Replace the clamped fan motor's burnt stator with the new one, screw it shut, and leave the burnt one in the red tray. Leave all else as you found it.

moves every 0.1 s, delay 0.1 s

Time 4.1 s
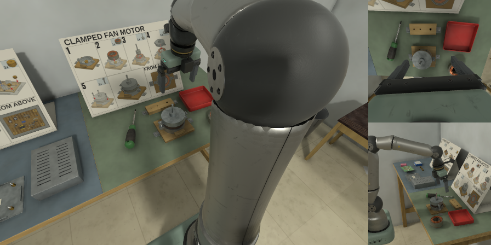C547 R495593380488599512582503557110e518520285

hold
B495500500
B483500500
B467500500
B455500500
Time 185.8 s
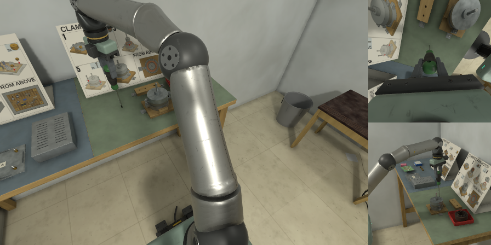C547 R433594396500600500581500441031e500546337

R504481500500494499500
R513469499500482500500
R523466498500469500500
R532468497500461500500
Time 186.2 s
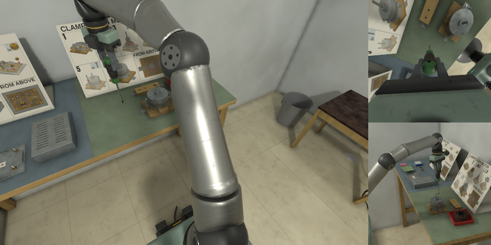C547 R437584396500600500591500459031e501545336

R535473495500458500500
R540480495500458500500e532489492
R541487495500460500500e535490491
R534494496499468500500e528491491
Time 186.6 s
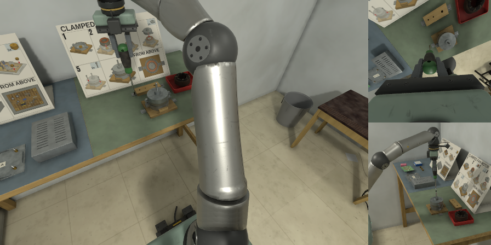C547 R454573394500600500598500521031e512539332

R523498497500478500500e519493493
R512500499500489499500
hold
hold
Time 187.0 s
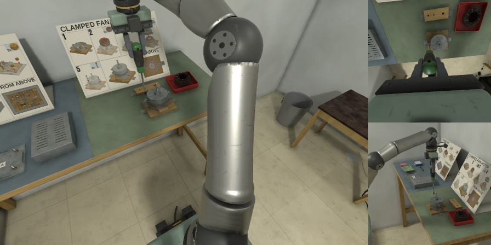C547 R462573393501600500588499547031e521537329

hold
hold
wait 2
R500505500
R499510500
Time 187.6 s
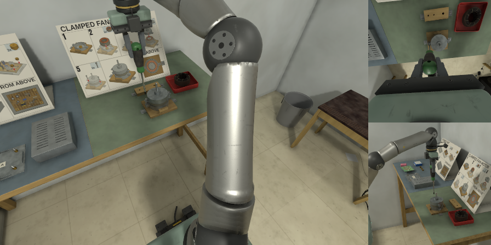C547 R462573393501600500588499547031e521537329

R499512500
R500512500
R500510500500500501500
R500508500500504501500
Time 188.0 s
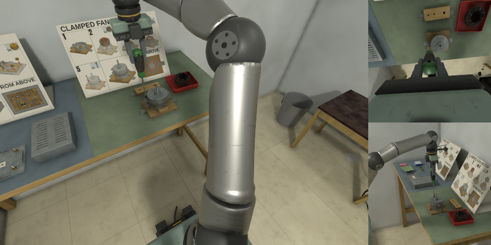C547 R462578393501600500588499547031e523537329

R500504500500524500500
R500504500500545501500
R500504500500555501500
R499504500500557500500
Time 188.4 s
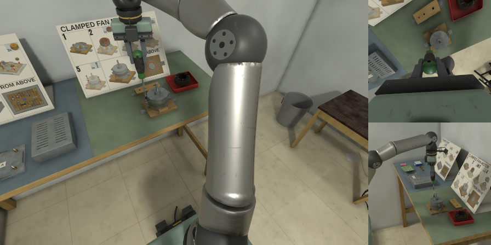C547 R462579393499600500600501502031e522535326

R499504501499557499500
R499504501499556500500
R499504501499557500500
R499504500500557500500
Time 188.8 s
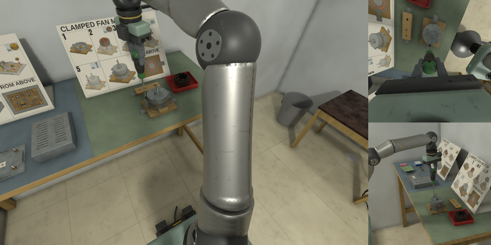C547 R462579393499600500567501425031e517533322

R499504500499557500500e495498496
R499504501499557500500
R499504501499556500500
R500504501499557500500
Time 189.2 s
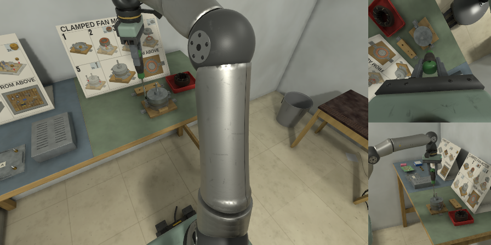C547 R462579393500600500486500401031e514532320

R500504501499557500500
R500504501499556500500
R500504500499557500500
R500504501499557500500
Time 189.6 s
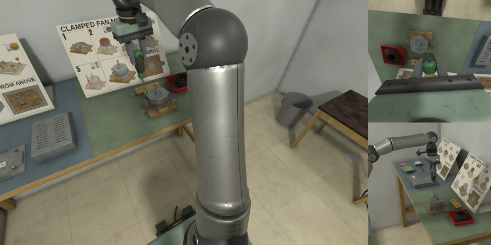C547 R462579394499600500416500446031e511531318

R500504500499556500500
R500504500499557500500
R500504500499557500500
R500504500499556500500e497499498
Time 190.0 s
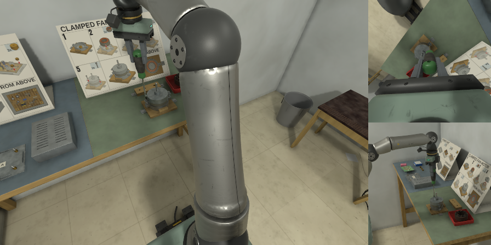C547 R462579394500600500404499529031e508530316

R500504500500557500500e498499498
R500504500500557500500
R500504500499556500500
R500504500500557500500
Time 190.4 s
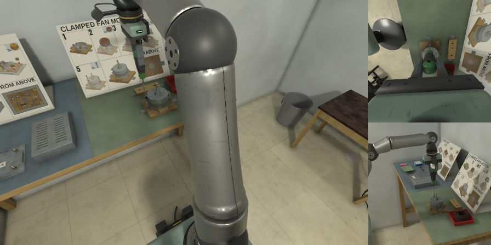C547 R463579393500600500460500592031e506530315

R499504500500557500500
R499504500500553500500
R499504500500533500500
hold
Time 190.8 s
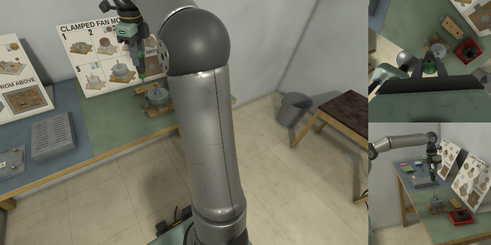C547 R463579393499600500537500593031e504529313

hold
hold
R500499501
R500495500500496500500
R500495500500476500500
